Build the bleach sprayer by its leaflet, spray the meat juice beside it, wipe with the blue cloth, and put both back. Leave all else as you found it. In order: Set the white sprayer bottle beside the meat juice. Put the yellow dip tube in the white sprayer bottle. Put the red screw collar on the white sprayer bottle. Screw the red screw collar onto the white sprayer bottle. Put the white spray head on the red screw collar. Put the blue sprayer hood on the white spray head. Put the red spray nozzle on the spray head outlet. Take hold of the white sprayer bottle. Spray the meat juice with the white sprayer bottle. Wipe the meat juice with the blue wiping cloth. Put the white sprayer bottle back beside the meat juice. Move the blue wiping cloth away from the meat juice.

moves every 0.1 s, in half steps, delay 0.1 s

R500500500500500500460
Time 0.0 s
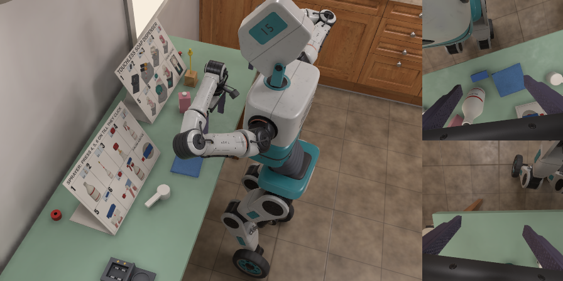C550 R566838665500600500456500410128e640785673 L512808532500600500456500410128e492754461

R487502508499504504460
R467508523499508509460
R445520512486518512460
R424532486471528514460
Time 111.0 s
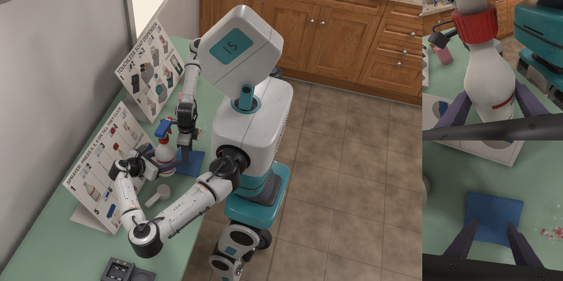C550 R487856527502600500519500598060e499774600 L473826504557552564574500433073e463778393

R500538500
R500520500
R500506500
hold
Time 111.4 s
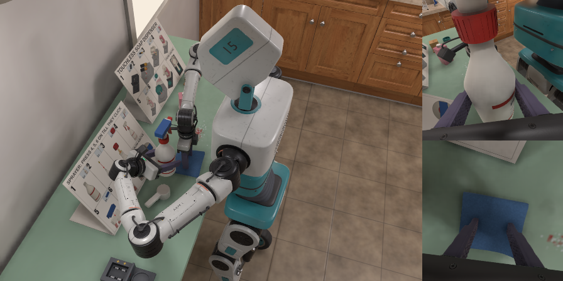C550 R487863527501600500519500598060e499779600 L473826504557552564574500433073e463778393

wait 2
R500502500
R500504500500500500490
hold
R500502500
R500504500
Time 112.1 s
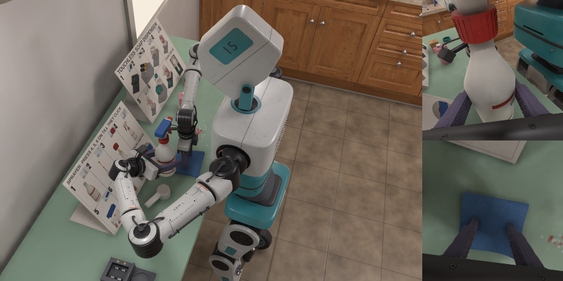C550 R487863527501600499519500598052e499779600 L473826504557552564574500433073e463778393

R500504500500500500490
hold
R500504500
hold
R499506502
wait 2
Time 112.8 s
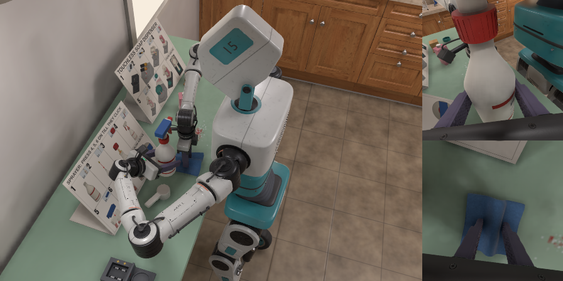C550 R487863527501600499519500598040e499779600 L473826504557552564574500433073e463778393

R500504500
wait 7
R500506500
hold
hold
R499504502
hold
hold
hold
hold
R502506501
hold
hold
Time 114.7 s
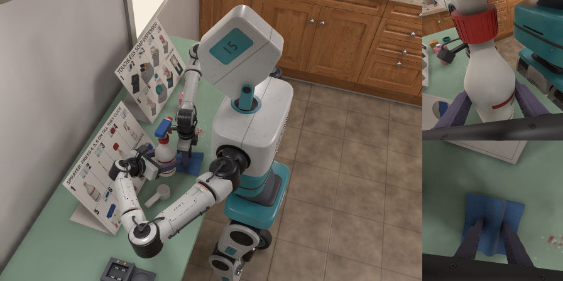C550 R487863527501600499519500598040e499779600 L473826504557552564574500433073e463778393

R500504500
hold
hold
hold
R500506500
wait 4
R502504501
hold
hold
R500506500
hold
hold
R500504500
hold
hold
hold
R502506501
hold
hold
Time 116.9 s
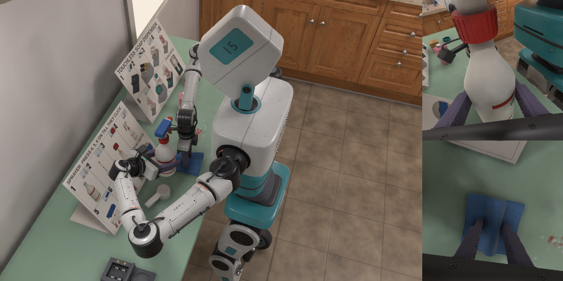C550 R487863527501600500519500598040e499779600 L473826504557552564574500433073e463778393

R500504500
hold
R500506500500500500490
hold
R499504502
hold
R500506500500500500497
hold
R502506501500500500490
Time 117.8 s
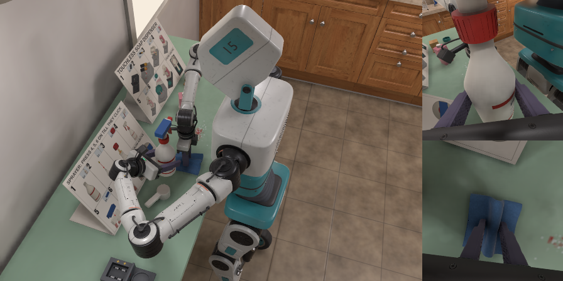C550 R486863527501600500519500598030e499779600 L473826504557552564574500433073e463778393

hold
R499506502
hold
R499506502500502500490
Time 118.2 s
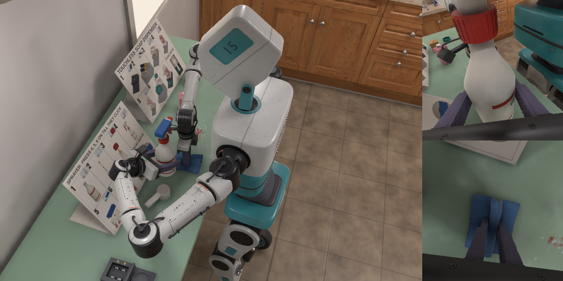C550 R486863527501600500519500598020e499779600 L473826504557552564574500433073e463778393

hold
R502506501501500498494
R499506502501500498494
hold
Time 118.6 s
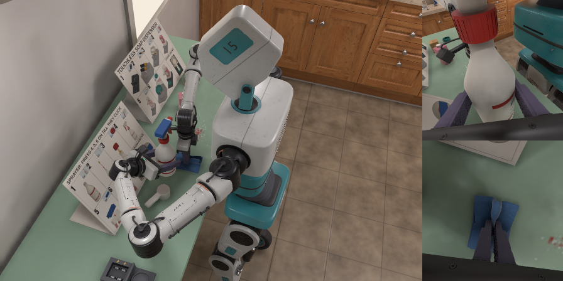C550 R486863527501600500519500598006e499779600 L473826504557552564574500433073e463778393

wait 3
R500508503
hold
hold
R500506503
hold
R502508501500500500490
hold
R500506503
hold
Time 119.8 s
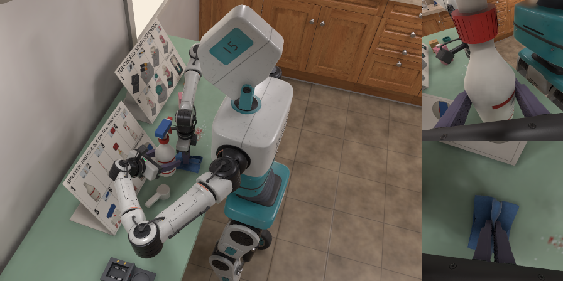C550 R486863527501600500519500598006e499779600 L473826504557552564574500433073e463778393

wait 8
R502508501
hold
hold
R502484501
R502462504
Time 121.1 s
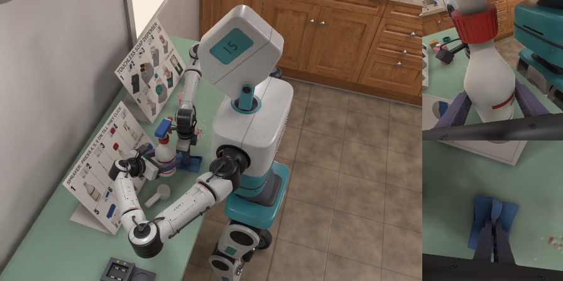C550 R486863527501600500520500598006e499779600 L473826504557552564574500433073e463778393

R505442521
R512438545
R518460572502500501500
R521490588502500501500
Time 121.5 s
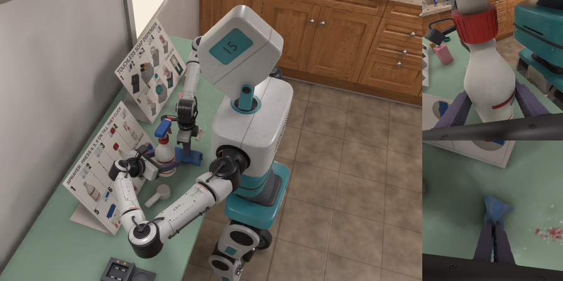C550 R487852532501600499519500598005e502773605 L473826504557552564574500433073e463778393

R519514577
R514528556
R508538533
R504546515
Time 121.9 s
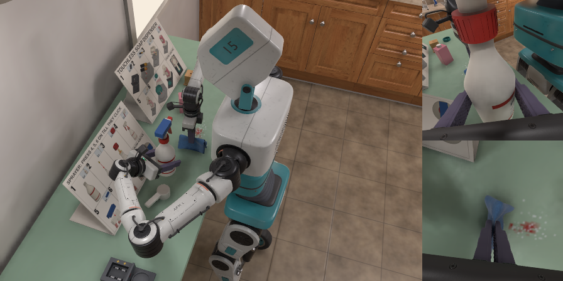C550 R491854548500600500519500598005e515773618 L473826504557552564574500433073e463778393

R501546506
R500538500e495514494
R500522500
R500508500
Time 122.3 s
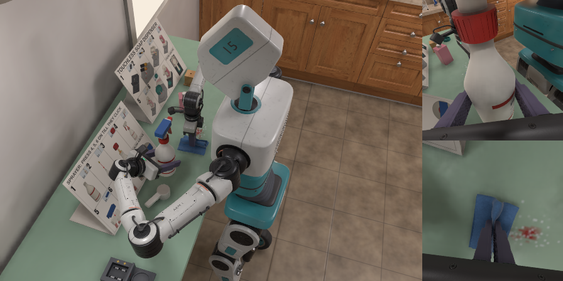C550 R491863550501600500519500598005e516778619 L473826504557552564574500433073e463778393

hold
hold
R504506512
R507506532
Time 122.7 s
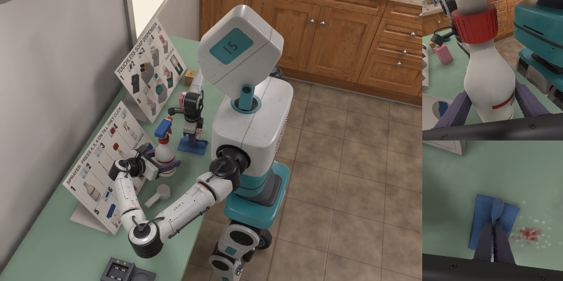C550 R491863550500600500519500598005e516778619 L473826504557552564574500433073e463778393

R510504549
R514504556
R514506559
R514506559
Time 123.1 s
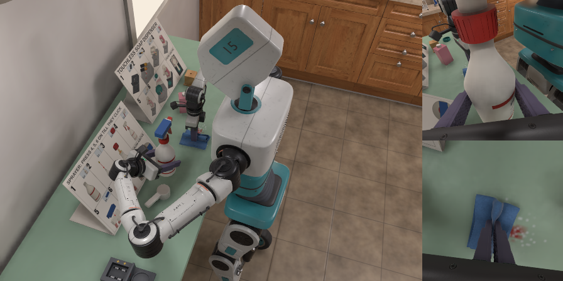C550 R494863560500600500519500598005e524777625 L473826504557552564574500433073e463778393

R514504559
R514504559
R514506559
R514504559
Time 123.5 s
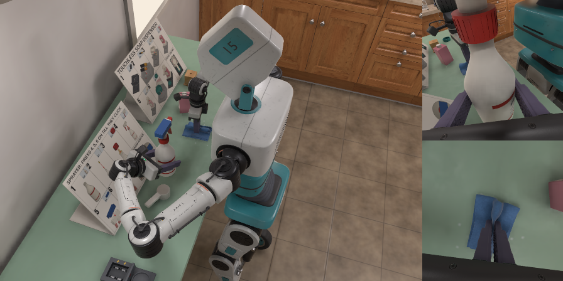C550 R496863573500600500519500598005e537776631 L473826504557552564574500433073e463778393

R518504547
R526506526
R522504496
R509504467
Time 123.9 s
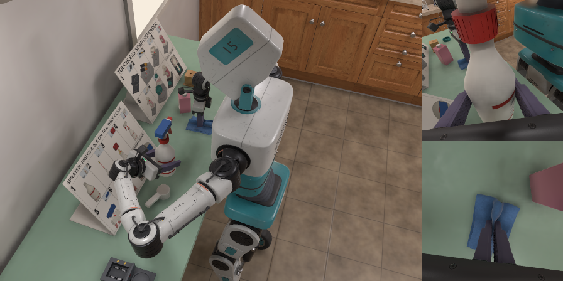C550 R500863580500600500520500598005e548775634 L473826504557552564574500433073e463778393

R494506449
R489506443
R490504441
R490504441
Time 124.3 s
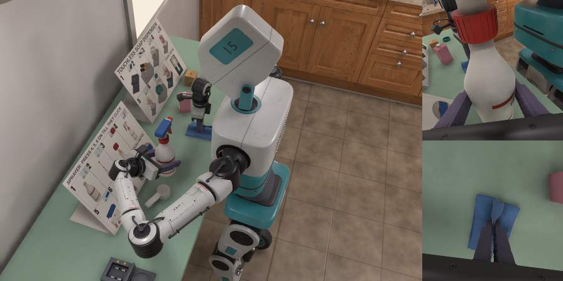C550 R499863570500600501519499598005e539777631 L473826504557552564574500433073e463778393

R489506443
R487504442
R489504443
R491506450
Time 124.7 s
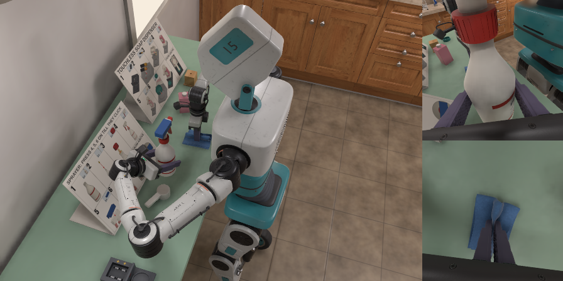C550 R496863558500600501519499598005e526779625 L473826504557552564574500433073e463778393

R494504464
R498504482
hold
hold
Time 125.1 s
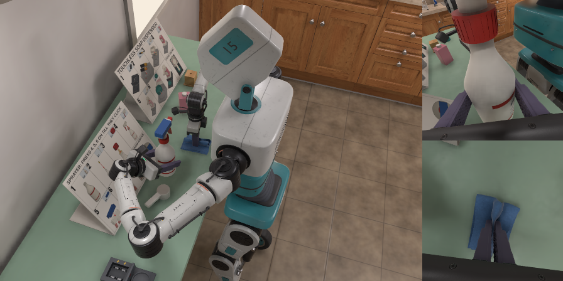C550 R495863552500600501519499598005e519781621 L473826504557552564574500433073e463778393

R501482498
R499458494
R492440477
R484438454
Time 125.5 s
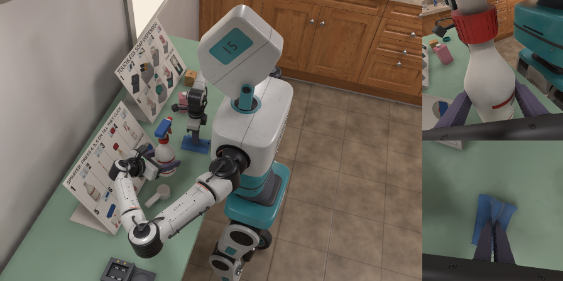C550 R495857551500600500520500598005e519778621 L473826504557552564574500433073e463778393

R475462428500500500500e434480444
R466492412e426494428
R470512418
R479522436
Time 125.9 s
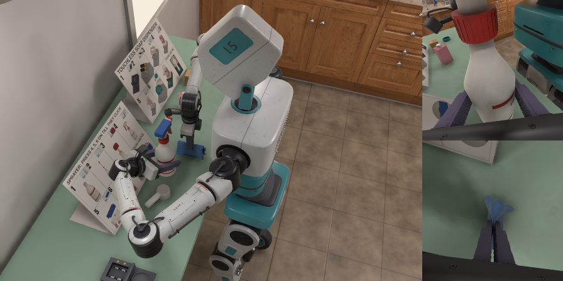C550 R489851535500600501519499598005e506774609 L473826504557552564574500433073e463778393

R488536462
R493546483
R496546495
R500538500499498502500
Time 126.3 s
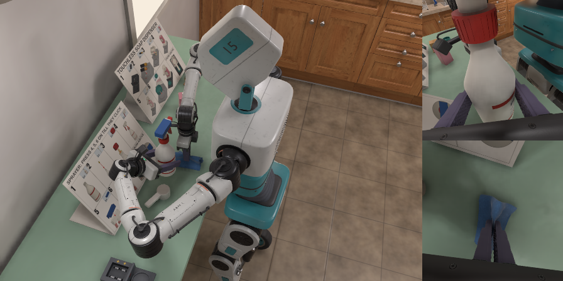C550 R486860527500600500520500598005e499779600 L473826504557552564574500433073e463778393

R502522501
R500508500499500502500
hold
hold
R500500500
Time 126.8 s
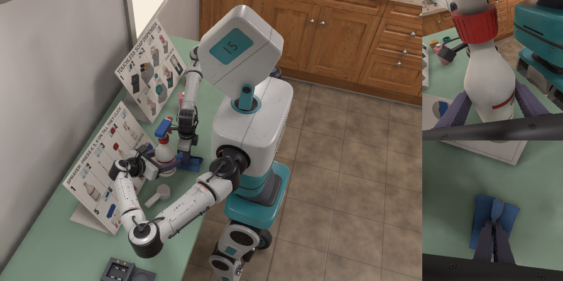C550 R486863527499600499519501598005e500782600 L473826504557552564574500433073e463778393

hold
hold
hold
R500500500
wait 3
R500500500500500500540
R500502500500500500540
R500502500500500500540
R502502501500500500540
R502502501500500500540
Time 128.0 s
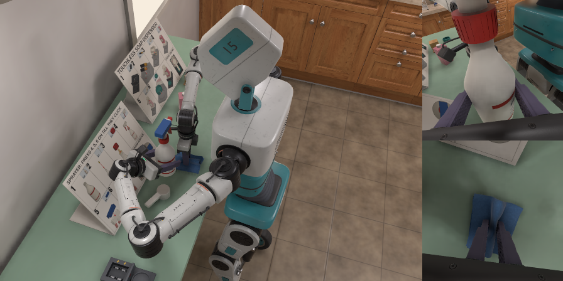C550 R486863527500600500519500598029e500782600 L473826504557552564574500433073e463778393

R500502500500500500521
hold
hold
hold
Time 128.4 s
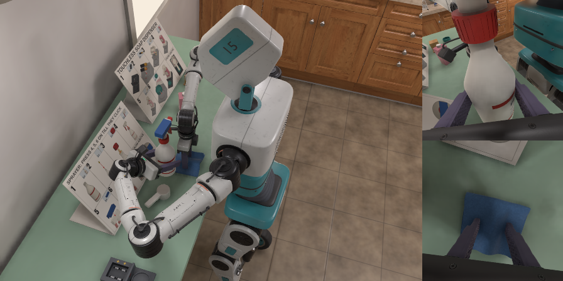C550 R486863527500600500519500598060e500782600 L473826504557552564574500433073e463778393

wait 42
R502500501
hold
R499500502
R500498500
R500484500
R500462500
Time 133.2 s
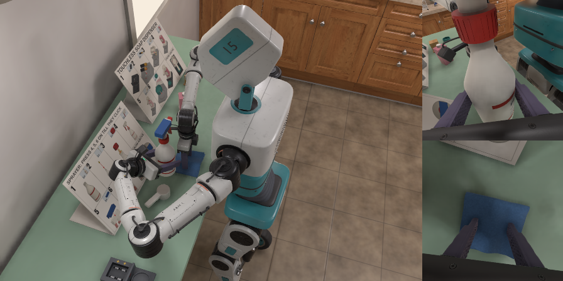C550 R486863527500600500519500598061e500782600 L473826504557552564574500433073e463778393

R499436509
R497418522
R490418545
R486432568
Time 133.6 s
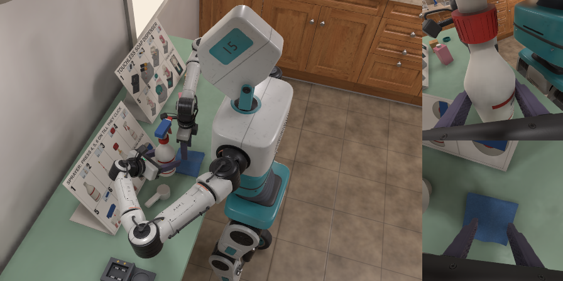C550 R485848531499600499519501598061e501775603 L473826504557552564574500433073e463778393

R483442583
R482444588
R482444588 L505502513
R481446589 L514506532
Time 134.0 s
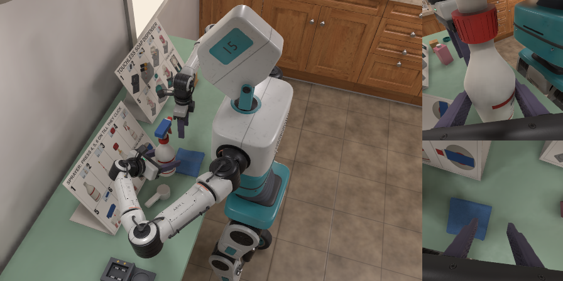C550 R482834549499600499519501598061e513768616 L473826504557552564575500433073e463778393

R481448589 L523512558500498500500
R484450584 L530518578500494500500
R486456571 L535522589500494500500
R490468552 L536522591502494501500e457510570
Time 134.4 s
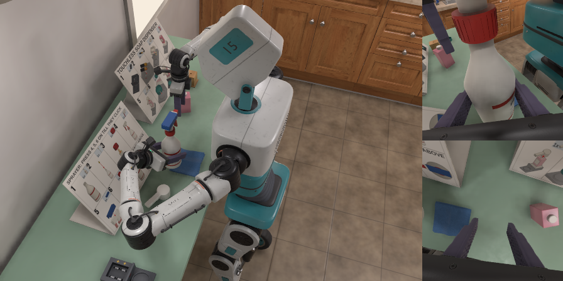C550 R478823568499600499519501598061e525764625 L478829519556552565576499435073e457781401

R494482530 L533522595502494501500e458506580
R496494512 L533522595502494501500e463510584
L536522594500492500500e467506592
L536522594500492500500e472502595
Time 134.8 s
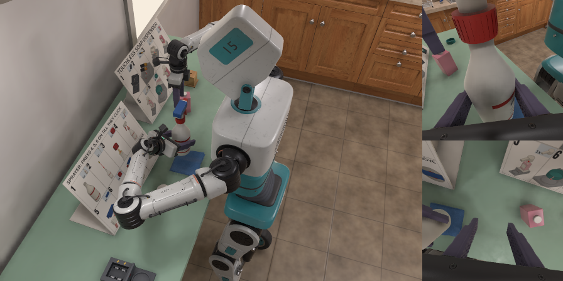C550 R477820573499600499519501598061e529763627 L486835539553552567578500438073e448784418

L533520595502494501500e478500600
L533522595502494501500e485496604
R501500498 L533522592502494501500
L529524584502494501500
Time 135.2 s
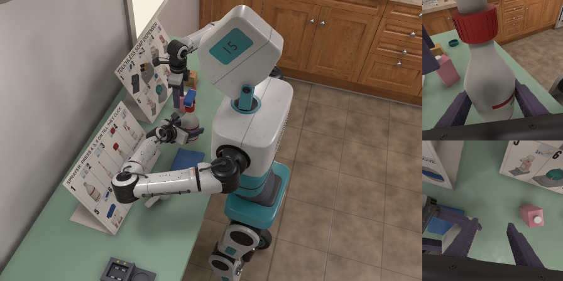C550 R477820573500600500519500598061e529763627 L495840560551552569581499441073e443784441

L521526564502494501500
L514530539
L504534518
L500536507500498500500
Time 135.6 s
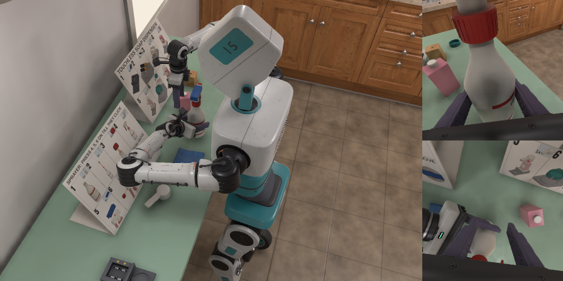C550 R477820573499600500519500598061e529763627 L499847572549551571582500443073e444786457

L499526502
hold
hold
hold
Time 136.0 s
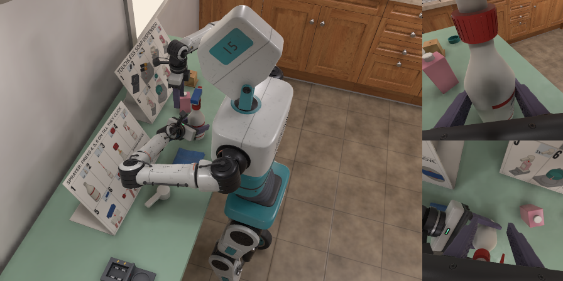C550 R477820573499600500519501598061e529763627 L499851573548551571583500444073e445790458

R508492520e520492509 L500502500500500500533
R518484544
R529476567
R534470580
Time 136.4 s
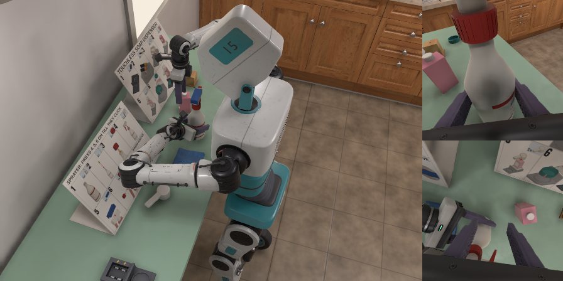C550 R479817580499600500519501598061e534762629 L499851573548551571583500444081e445790458

R536468584
R535470581500500500500 L498498496
R527474566 L488488482
R519482546 L477476467
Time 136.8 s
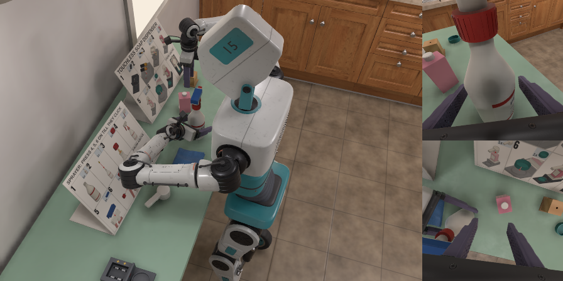C550 R487811598499600499519501598061e550763634 L499851572548551571583500444106e445790458

R509492521 L467464450
R503498507 L461456441
L467464450
R500500500500500500500 L478474465
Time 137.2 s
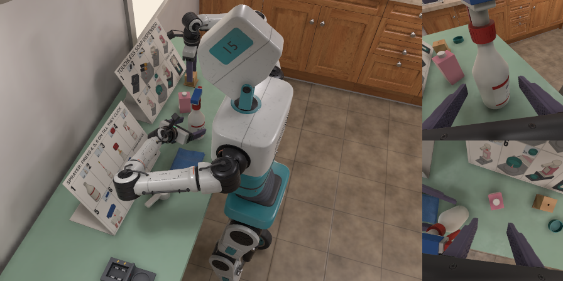C550 R489809602499600499519501598061e554763635 L491843561548551571583500444106e444786445

L490486483
L496496495
hold
hold
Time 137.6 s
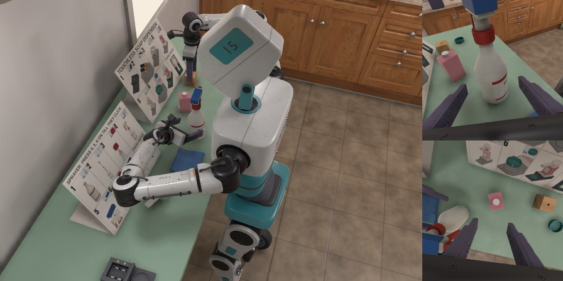C550 R489809602499600499519501598061e554763635 L489841558548551571583500444106e444786438

hold
hold
hold
hold
